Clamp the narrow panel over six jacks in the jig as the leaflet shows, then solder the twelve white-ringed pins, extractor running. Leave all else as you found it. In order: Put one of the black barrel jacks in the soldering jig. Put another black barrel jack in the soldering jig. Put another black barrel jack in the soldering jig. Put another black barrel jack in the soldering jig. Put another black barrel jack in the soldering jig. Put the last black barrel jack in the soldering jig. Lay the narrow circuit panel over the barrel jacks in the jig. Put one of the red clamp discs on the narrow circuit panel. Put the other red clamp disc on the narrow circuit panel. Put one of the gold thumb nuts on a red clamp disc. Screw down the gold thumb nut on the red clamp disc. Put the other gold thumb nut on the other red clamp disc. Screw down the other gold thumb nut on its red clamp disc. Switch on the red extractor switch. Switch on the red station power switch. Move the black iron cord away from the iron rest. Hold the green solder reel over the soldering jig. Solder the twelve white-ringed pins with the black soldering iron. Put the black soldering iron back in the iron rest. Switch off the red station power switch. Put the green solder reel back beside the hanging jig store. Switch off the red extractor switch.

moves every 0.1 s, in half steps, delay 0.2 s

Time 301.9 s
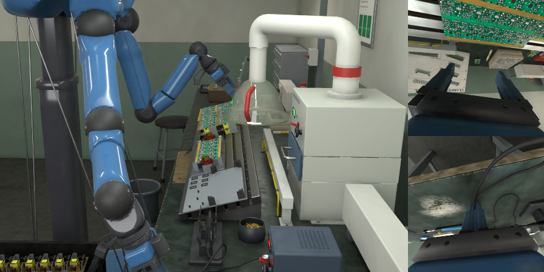C517 R482652467545589498504500600003e437582544 L531600745565575514497484599094e441615725

hold
hold
R501500502500500500540
R501500502500500500540
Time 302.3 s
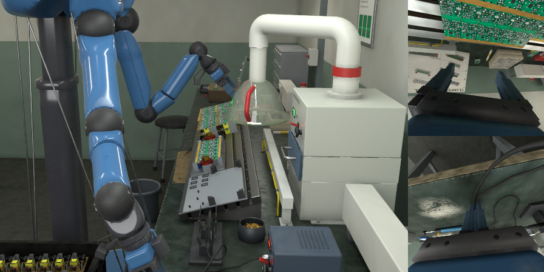C517 R482652467546589498504500600003e437582544 L531600745565575514497484599094e441615725

R501502502500500500540
R498502501500500500540
R499500503502500499540
R499500503503500501534
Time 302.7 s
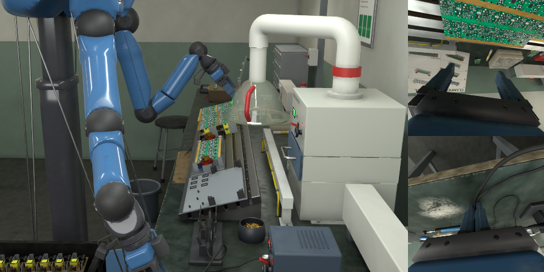C517 R482652467546589497504501600022e437583545 L531600745565575514497484599094e441615725

R501502502
hold
R501500502
hold
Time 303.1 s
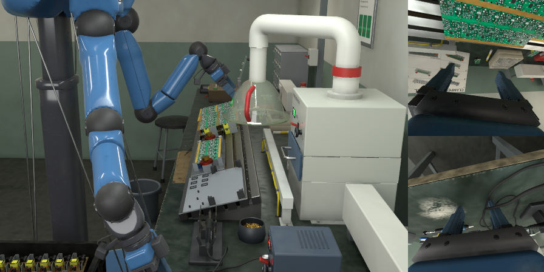C517 R482652467545589498505500600055e437582544 L531600745565575514497484599094e441615725

hold
hold
R497494503
R486482507
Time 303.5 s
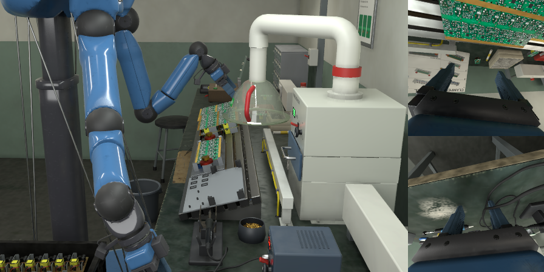C517 R482652467545589498504500600055e437582544 L531600745565575514497484599094e441615725

R474460510
R465434515
R476414521
R503404525
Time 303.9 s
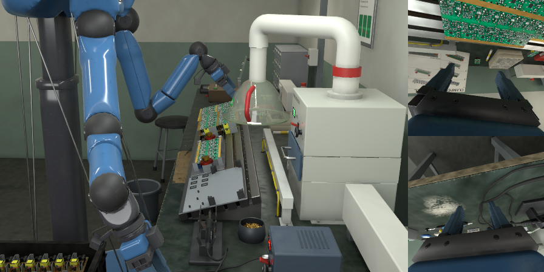C517 R477643470545589498504500600056e434588549 L531600745565575514497484599094e441615725

R532404529
R552410537
R564428547
R574452558
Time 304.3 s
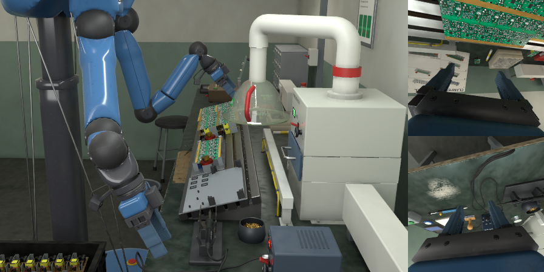C517 R482623476545589498505500600056e436591552 L531600745565575514497484599094e441615725

R582472568
R583486572
R584494574
R583494572
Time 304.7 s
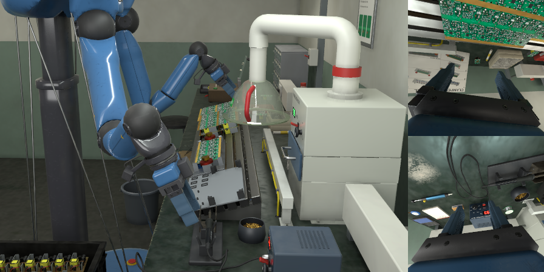C517 R499616491545589498505500600056e443595559 L531600745565575514497484599094e441615725

R583496572
R582494573
R583498572499500498500
R586504567
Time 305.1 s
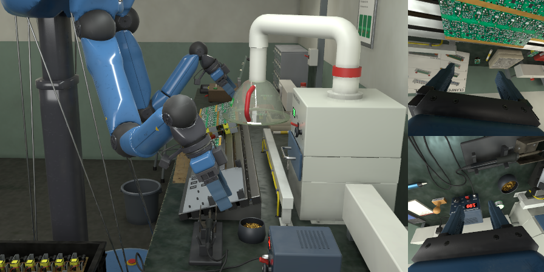C517 R517615507545589498505500600056e451598568 L531600745565575514497484599094e441615725

R588516560501502497500
R588530549501502496500
R586538539501502496500
R579542531501504496500
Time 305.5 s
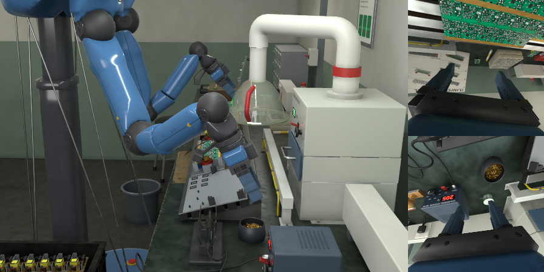C517 R539620521546588497506500600056e458598574 L531600745565575514497484599094e441615725

R573542525499504496500
R566540523499504496500
R556532518499504496500
R538522512499502496500
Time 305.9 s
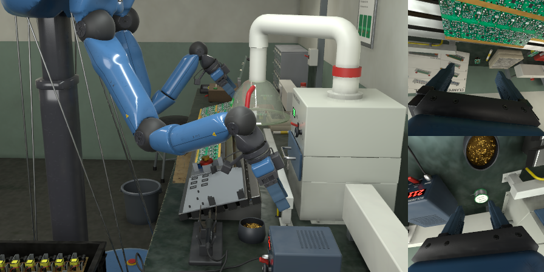C517 R553628527548588496508500600056e464596578 L531600745565575514497484599094e441615725

R521510505
R507504502
hold
hold
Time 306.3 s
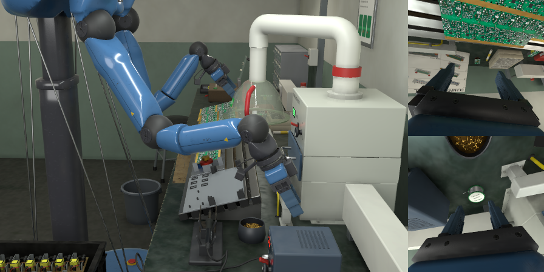C517 R559631529549587495509500600056e467595578 L531600745565575514497484599094e441615725

hold
hold
hold
hold
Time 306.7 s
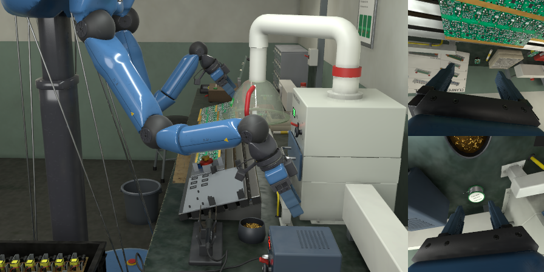C517 R559631529550587495509500600056e466595578 L531600745565575514497484599094e441615725

R506510500501498502512
R515524499501494504500
R525540497501490508500
R533550497500488511500
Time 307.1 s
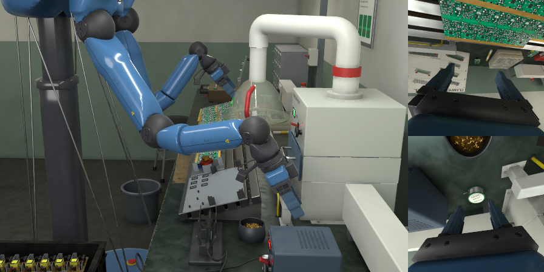C517 R560634529548587497507500600056e468593578 L531600745565575514497484599094e441615725

R531550497499490509500
R525548499500492506500
R517540500
R513532500
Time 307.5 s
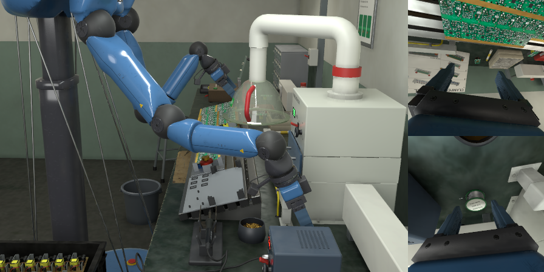C517 R567646528542591501499500600068e477584574 L531600745565575514497484599094e441615725

R511526500
R508518499
R504510501
hold
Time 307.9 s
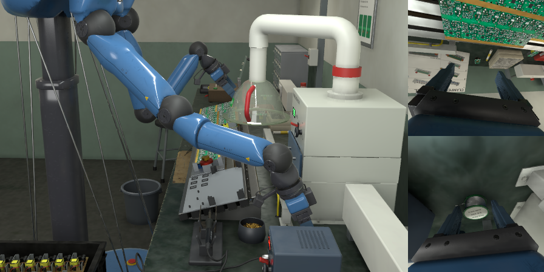C517 R569651528542591501499500600068e480578572 L531600745565575514497484599094e441615725

hold
hold
R498500501500500500462 L500500500500500500474
hold
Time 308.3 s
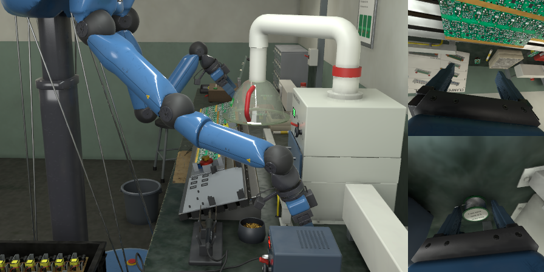C517 R569652528542591501499500600068e481578572 L531600745565575514497484599094e441615725

hold
L498498501
hold
hold
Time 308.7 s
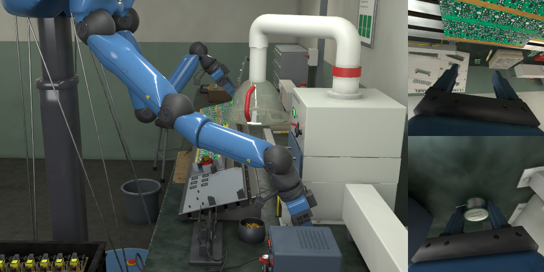C517 R569652528542591501499500600053e481578572 L531600745564575514497484599068e441615725

hold
hold
R500496500 L500500500
R496484499
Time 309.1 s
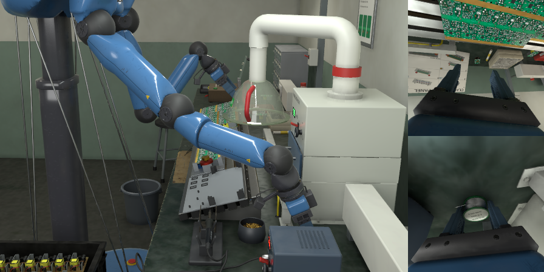C517 R569652528542591501499500600053e481578572 L531599745565575514497484599068e441615725

R493466498
R487440498
R481418500
R475398501
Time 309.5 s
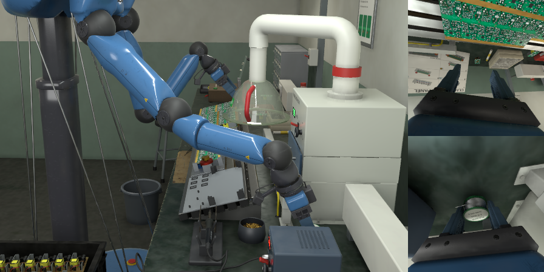C517 R568645528542591501499500600053e478583573 L531600745564575514497484599068e441615725

R473388501503502497500 L499498498
R476390509509504488500 L503498486499508496500
R480400520515508477500 L509496467499518492500
R478412546526510467500 L510496435498530488500
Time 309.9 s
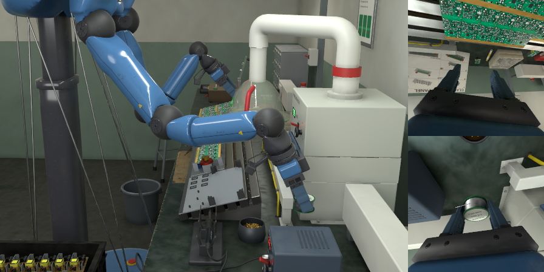C517 R562620530548588503501496600053e473588574 L532599742566574511501484599068e441615725

R471422572537508461500 L508498404495544487500
R461448597543504465500 L497508386493550488500
R453474611544498474500 L482518381491550493500
R449494616541494483500 L468526382490548497500
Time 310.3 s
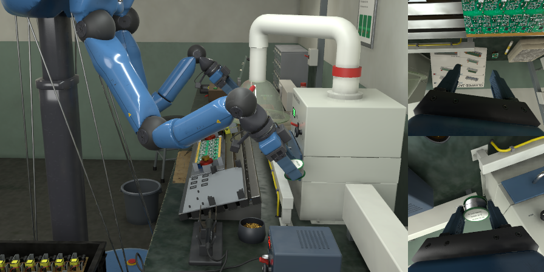C517 R556607544566572518503473596053e461599579 L534600724572568490527486595068e435616723

R448506615539492490500 L458530385490546502500
R446512615538490495500 L447534389491546503500
R443514614538488499500 L440534394491546505500
R439514614537488502500 L435532396491546505500
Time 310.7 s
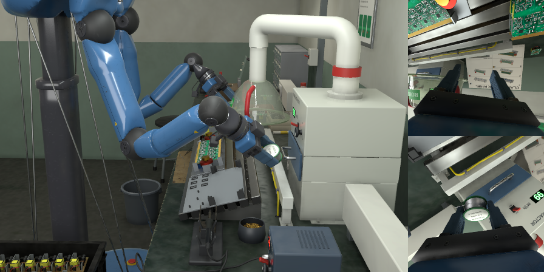C517 R544608568570558541496446584053e447609590 L525606699564567461558492581068e425616721

R436512612535488502500 L431528397491546505500
R434508611536486504500 L427524399492548503500
R433502607536486506500 L427518399491548499500
R427498605536486506500 L432506395490550495500
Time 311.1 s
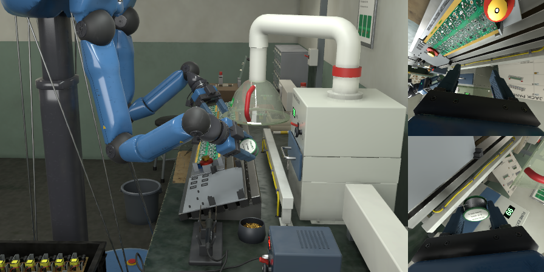C517 R528611596563545563490424564053e434615602 L509613674542565437585498553068e418616722

R425492604536484506500 L440490392490552489500
R423486600534484507500 L457472392488550479500
R425482593532484507500 L474458399486546473500
R432480578530486506500 L486454416489536474500
